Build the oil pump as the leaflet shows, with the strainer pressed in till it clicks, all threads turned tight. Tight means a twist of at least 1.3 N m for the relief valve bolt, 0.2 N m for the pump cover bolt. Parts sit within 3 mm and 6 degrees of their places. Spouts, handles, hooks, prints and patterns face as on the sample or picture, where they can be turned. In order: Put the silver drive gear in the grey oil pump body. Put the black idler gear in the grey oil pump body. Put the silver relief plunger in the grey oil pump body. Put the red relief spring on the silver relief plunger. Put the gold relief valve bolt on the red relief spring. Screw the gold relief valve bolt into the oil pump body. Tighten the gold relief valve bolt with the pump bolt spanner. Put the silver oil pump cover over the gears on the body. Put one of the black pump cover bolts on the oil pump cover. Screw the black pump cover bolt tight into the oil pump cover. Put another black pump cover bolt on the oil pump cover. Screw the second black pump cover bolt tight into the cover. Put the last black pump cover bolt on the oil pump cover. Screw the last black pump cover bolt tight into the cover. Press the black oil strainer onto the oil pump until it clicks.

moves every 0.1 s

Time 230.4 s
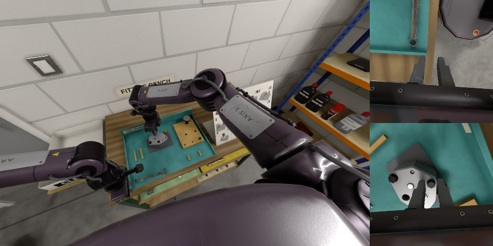C552 R458654349500600500500500600020e520554318 L442651275500600500538500408020e381548253

R501499499500448500500
R502499499500448501500e498498499
R502499499500448501500e500504500
R502499499500448500500
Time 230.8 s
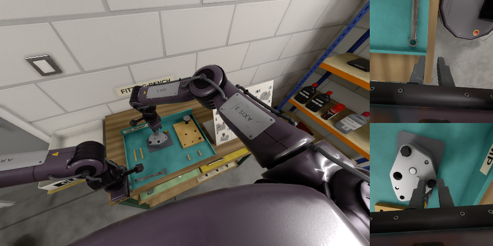C552 R458654349500600499428500570020e519551317 L442651275500600500538500408020e381548252

R501499499501448500500e495501499
R501499498501448501500e500504500
R502499499500448500500e497503499
R502500500500448500500e497503497
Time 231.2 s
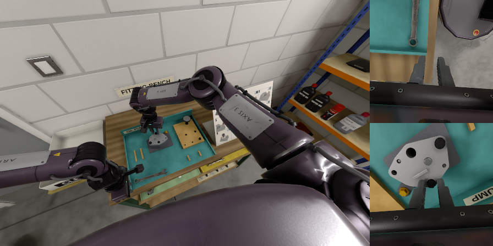C552 R458654349500600500400500496020e519551317 L442652274500600500538500408020e381548253

R501499499500448500500e497502498
R501498499500448501500e499501499
R502499498500448501500e499501500
R502499499500448500500e496503498
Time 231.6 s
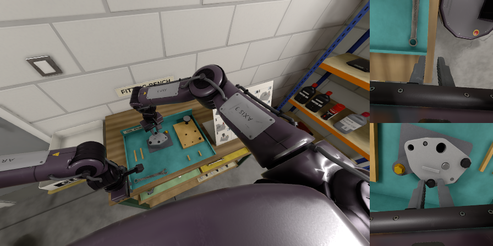C552 R458654349500600500426499432020e519551317 L442652275500600500538500408020e381548253

R502500499500448500500e497504497
R502500499500448500500e497502498
R501498499500448500500e497502499
R501499498500448500500e497504499 Le499500501
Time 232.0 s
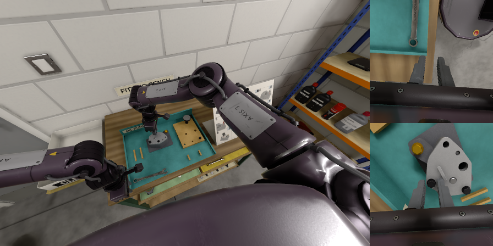C552 R458652349500600500498500400020e519550317 L442650275500600500538500408020e381547252

R502499499500448501500e498501500
R502500500500448501500e497500499
R502502499500452500500e495503498
R502500499500470500500
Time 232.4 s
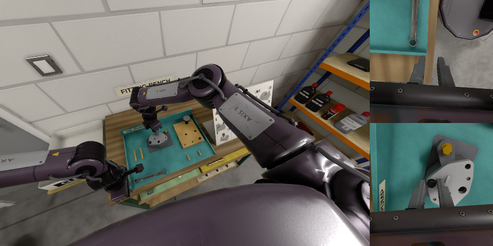C552 R458654349500600500569500427020e518551317 L442651275500600500538500408020e381548253

R502500499500490500500
hold
R502500499500500500480
hold
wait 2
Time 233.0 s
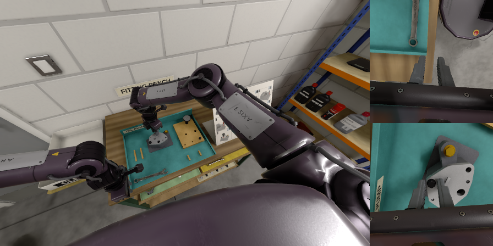C552 R458654349500600499575499434020e518550317 L442651275500600500538500408020e381548253

hold
hold
R502500499501504500500
R502500499501522500500
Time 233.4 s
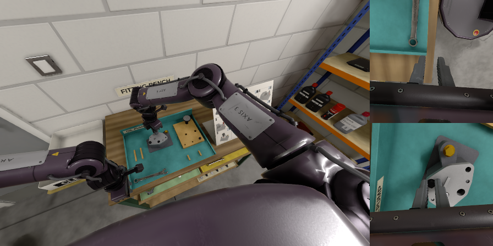C552 R458654349500600499574500433011e518550317 L442651275500600500538500408020e381548253

R502500499500542500500
R502500499500550500500
R502500499500552500500
R502500499500552500500
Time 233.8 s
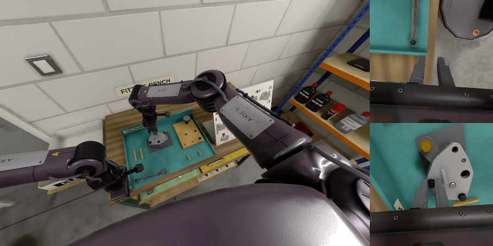C552 R458654349500600500511500401011e520555318 L442651275500600500538500408020e381548252

R502500499500551500500
R502500499500551500500
R502500499500552500500
R502500498500552500500e498505498
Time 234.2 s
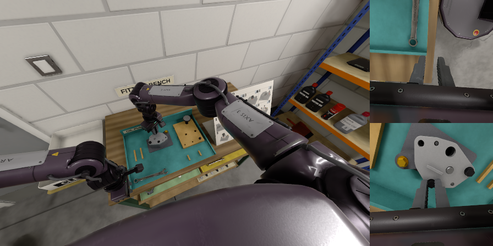C552 R458654349500600500437500423011e521560318 L442651275500600500538500408020e381548252

R502500498500552500500e494501499
R502500498500552500500e496500498
R502500498500551500500
R501500498500551500500e495503498
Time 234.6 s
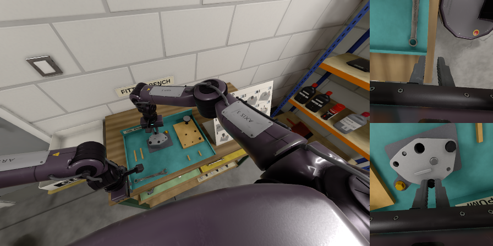C552 R458655349500600500400500491011e522561318 L442652275500600500538500408020e381548253

R501500498500552500500e494499498
R501501498500551500500
R501502498499551500500e495504497
R501502498499552500500e495502497
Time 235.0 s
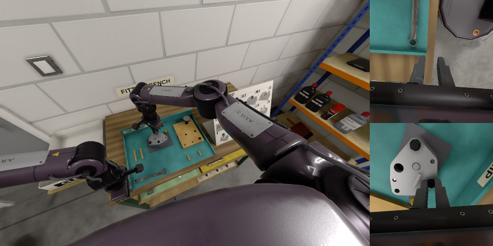C552 R458654349500600500424500565011e521561318 L442651275500600500538500408020e381548253

R501503498500551500500
R501504498500547500500e494504498
R501505498499542500500e494502497
R501505499499535500500e496505496
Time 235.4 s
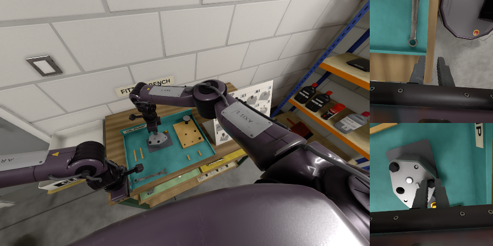C552 R458654349500600500487500599011e521561318 L442651275500600500538500408020e381548253

R501506499500528500500e496505497
R501507499500522500500e496504497
R501508499500516500500
R501508499499509500500
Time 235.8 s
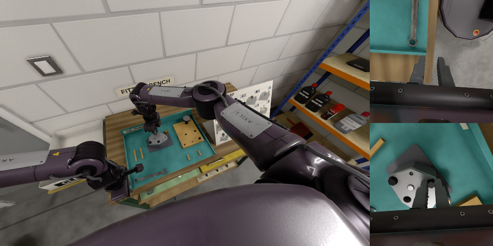C552 R458655350500600500520500598011e520562318 L442652275500600500538500408020e381548253

hold
hold
R501504499500500501500
R501501499500499501511
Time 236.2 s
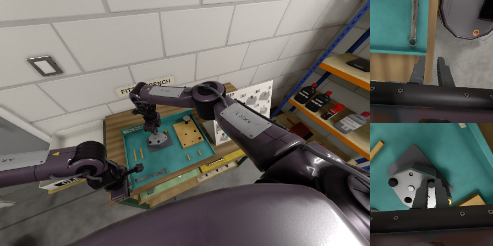C552 R458655350500600500522500598011e520562318 L442652275500600500538500408020e381548253

R501500499
R501500499500499500500
hold
hold
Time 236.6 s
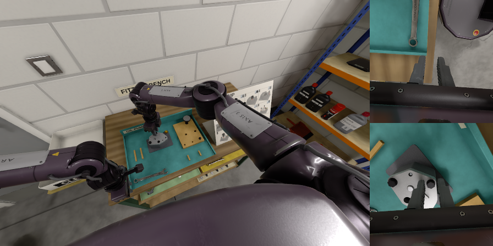C552 R458655349501600500521500598022e521562317 L442651275500600500538500408020e381548253

hold
R501497497e498496499
R501490498e498489500
R504482498500500501506e503485505
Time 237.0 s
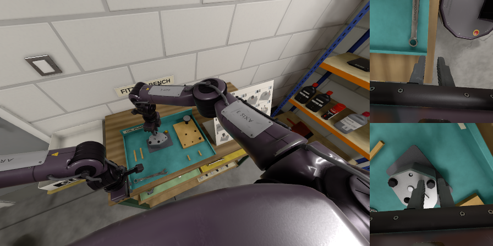C553 R458653349500600500521500598022e521559317 L442651274500600500538500408020e381547252

R518480498500501500500e518480509
R533487497500503500500e532482514
R545497497500505500500
R552505497500506500500
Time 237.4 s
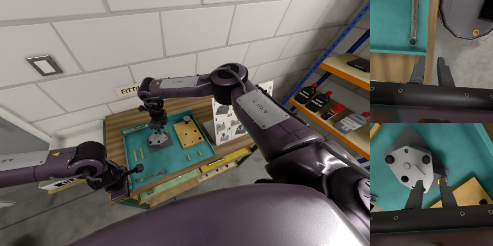C552 R471648348500600500525500597028e536552324 L442652275500600500538500408020e381548253

R554508497499506500500
R554509496499506500500
R553508496500506500500e548502500
R553508496500505500500e547499496
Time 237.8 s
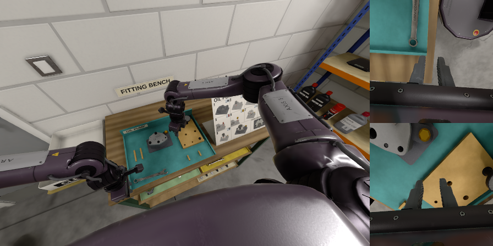C552 R494652347500600500534500594028e559554326 L442651274500600500538500408020e381548252

R554508496500505500500e543499495
R553508497500506500500
R545507497500505500500
R536506497500504500500
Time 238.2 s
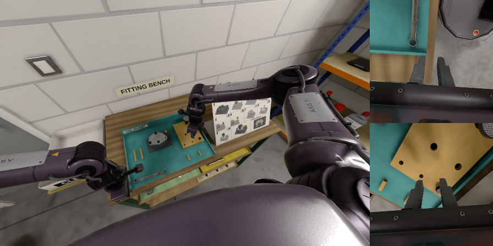C552 R516656346499600500542500591028e579553323 L442651275500600500538500408020e380548252

R525503498500503500500
R515502499500502499500
R507501499
hold
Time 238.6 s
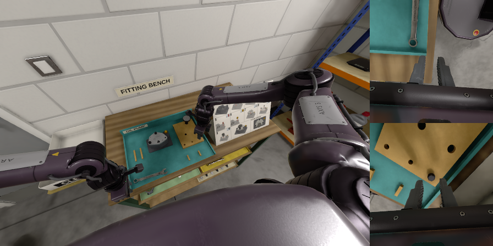C552 R524657346500600500545500590028e585554320 L442651275500600500538500408020e380548252

hold
hold
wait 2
R499499499
hold
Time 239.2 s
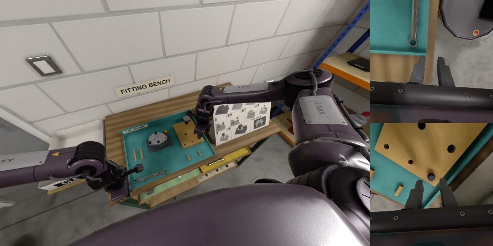C552 R524657346500600500544500590028e585554320 L442651275500600500538500408020e380548252

R499499499
hold
hold
R501509499500501500500
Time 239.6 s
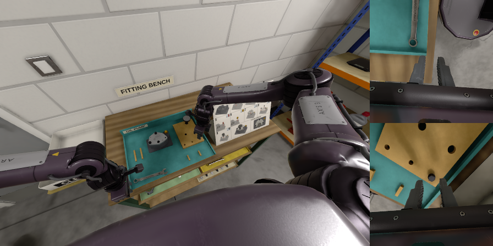C552 R524657346500600500545500589028e584554321 L442651275500600500538500408020e380548252

R500519499
R500517499
R500509500
R501504499
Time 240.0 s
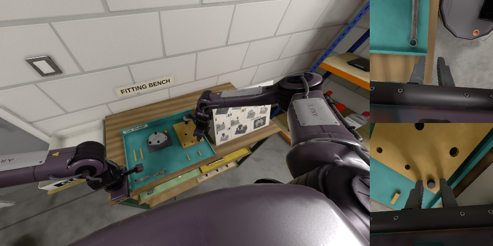C552 R524664346500600500545500589028e583557321 L442651275500600500538500408020e380548252

hold
hold
R500499499500501500472
hold
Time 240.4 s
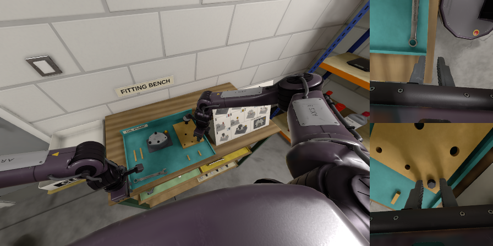C552 R524664346500600500546500589028e583558321 L442651275500600500538500408020e380548252

hold
hold
hold
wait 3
R500490500
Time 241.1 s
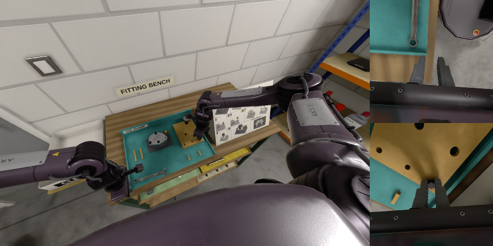C552 R524664346500600500546500589011e583558321 L442651275500600500538500408020e380548252

R500479500500499501500
R498467499500496500500
R494461498500490500500
R487468498500480500500
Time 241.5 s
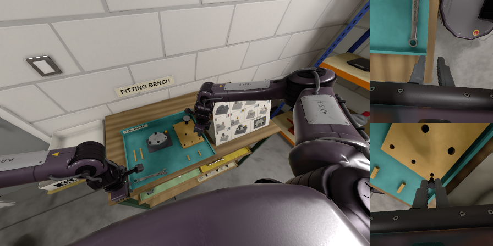C552 R522651346500600500539500592011e585552320 L442651275500600500538500408020e380548252

R481481497500471500500
R477491497500467500500
R477497498500466500500
R478499497500466500500e477493507
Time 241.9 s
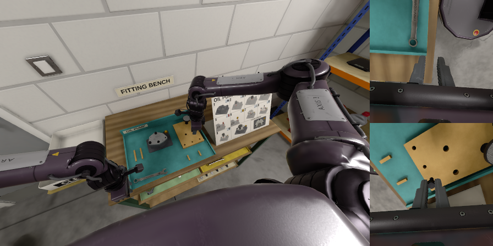C552 R514646345500600499498501600011e578549323 L442651275500600500538500408020e381548252

R478499497501466500500e476492507
R478499497501466500500e476495506
R478500497500466501500e477496505
R479501497500466500500e476497504
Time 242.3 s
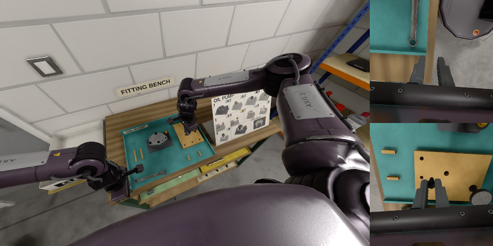C552 R503647344500600500442500581011e568547326 L442652274500600500538500408020e381548253

R478498498500466500500e476495503
R478499497500466500500e476495502
R479499498500466501500e476493501
R479499497500466501500
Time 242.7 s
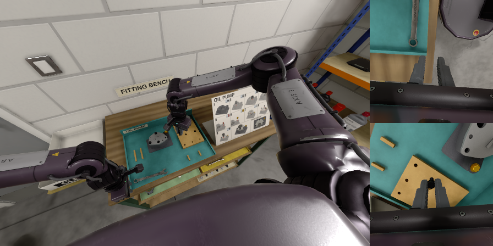C552 R493646343500600499409500541011e557543326 L442651275500600500538500408020e381548252

R479499498501466500500
R478499497501466500500
R478499497500466501500
R479499498500466501500
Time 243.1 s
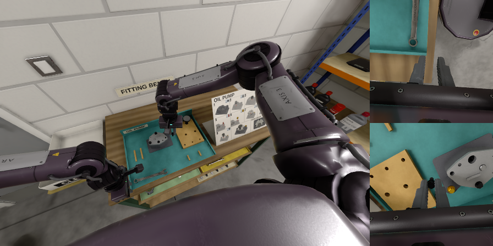C552 R483646342500600500401500489011e547541325 L442652275500600500538500408020e381548252

R480499498500466500500
R482500497500471500500e474494494
R486501498500477500500
R491502499501484501500
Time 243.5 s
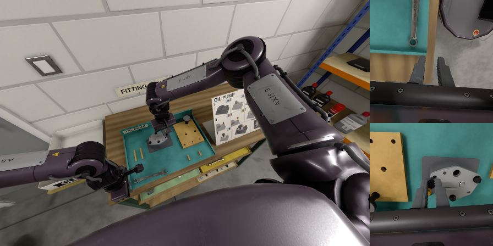C552 R475646342500600500415500447011e537538323 L442651275500600500538500408020e381548252

R495503499500491501500
R499502499500496500500
R501500499
hold
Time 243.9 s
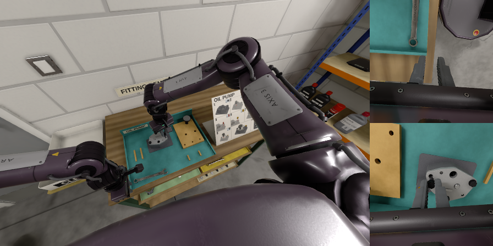C552 R473647342500600500421500439011e535538323 L442651275500600500538500408020e381548252

hold
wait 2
R503500499
hold
hold
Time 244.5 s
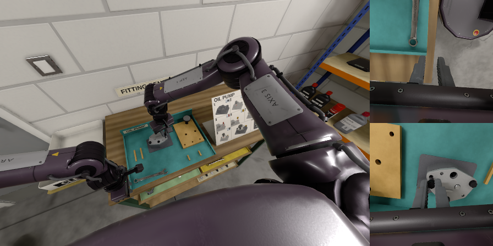C552 R473647342500600500420500439011e535538323 L442651275500600500538500408020e381548252

hold
R502500500
R502502500500502500500
R502504499
R501505499500501500500
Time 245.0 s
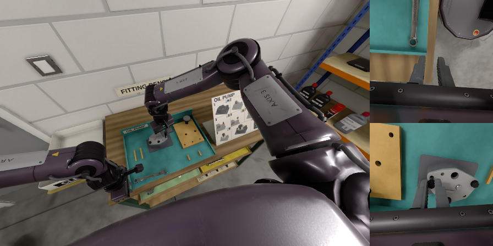C552 R474649342500600500419500441011e535539323 L442651275500600500538500408020e381548252

R501505499
R501505499
R501505499
R501505499
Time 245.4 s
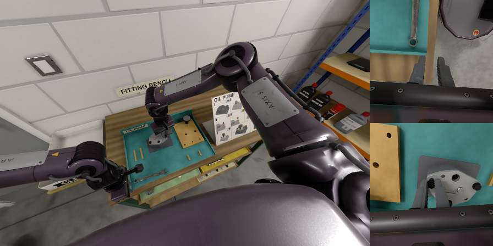C552 R474651342500600500419500441011e534541323 L442651275500600500538500408020e381548252

R501504499
R501503499
R501502499
hold
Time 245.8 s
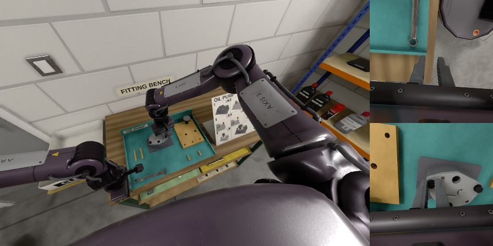C552 R474653342500600500419500441011e534542323 L442651275500600500538500408020e381548253

hold
R501500499500522501500
R501499499500544501500
R501499499500551501500
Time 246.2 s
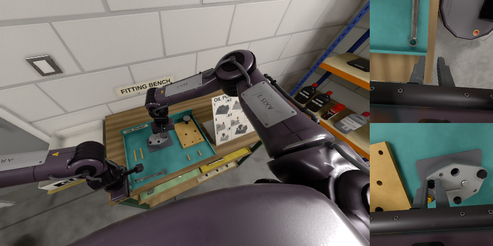C552 R474653342500600500404500471011e536545324 L442651275500600500538500408020e381548252

R501499499500552500500
R501499499500551501500e505514502
R502499499500551501500
R502499499500552500500
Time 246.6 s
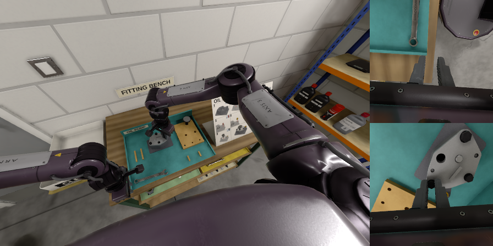C552 R474655341500600500418500557011e539553325 L442653274500600500538500408020e381549253

R502499499500552500500
R502499499500551500500e502511500
R502499499500551500500e499503500
R502499499500551500500e498502500
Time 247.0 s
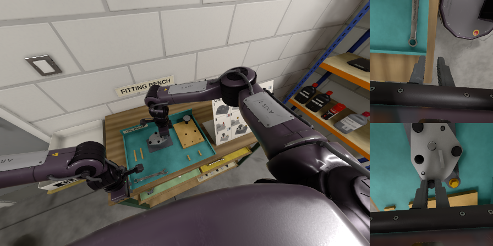C552 R474653342500600500473500596011e540556325 L442651274500600500538500408020e381548252

R502499499500551500500e497502500
R502499499500552500500e497503500
R502499499500552500500e496502500
R502499499500551500500e496500500
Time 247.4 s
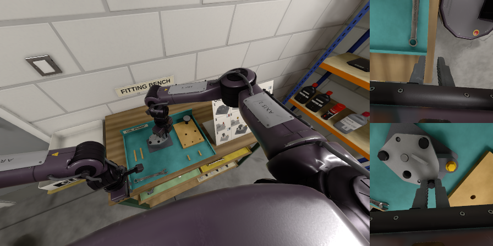C552 R474653342500600500558500581011e541557325 L442651274500600500538500408020e381548252

R502499499500548500510e496500500
R502499499500530500509
hold
hold
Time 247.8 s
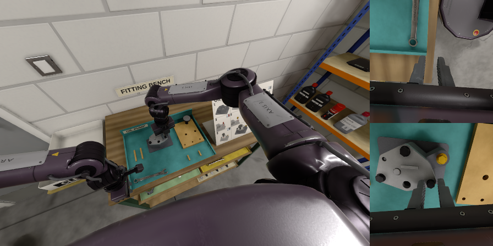C552 R474653342500600500583500555021e541557325 L442651275500600500538500408020e381548252

hold
hold
hold
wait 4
R501500499500478500500
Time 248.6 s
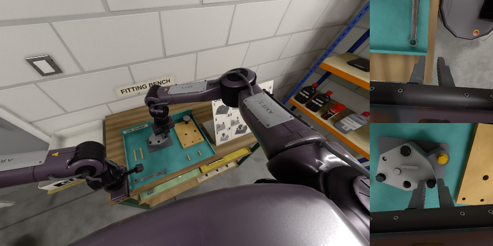C552 R474653342500600500583500556020e541557325 L442651275500600500538500408020e381548252

R501500499500456500500
R501499499500449500500e492485499
R501499499500448500500
R501498499500448500500
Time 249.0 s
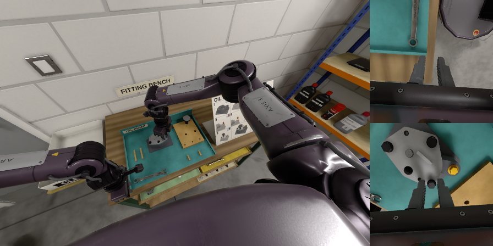C552 R474653342500600500524500597020e538551325 L442651275500600500538500408020e381548252

R501499499500448501500
R501499499500448501500e491484497
R502499499500448500500
R501499500500448500500
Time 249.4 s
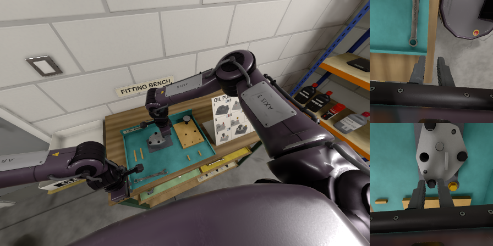C552 R474653342500600500447500585020e535544324 L442652275500600500538500408020e381548252

R501500499500448500500e495495498
R502499499500448501500e498498499
R502499499500448501500e500500500
R501499500501448500500e499502500
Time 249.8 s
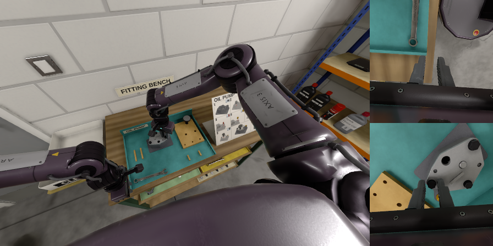C552 R474653342500600499402500520020e534542323 L442651275500600500538500408020e381548252

R501500499501448500500e499502500
R501499499500448500500e499502500
R501499499500448500500
R501500499500448500500e497499499
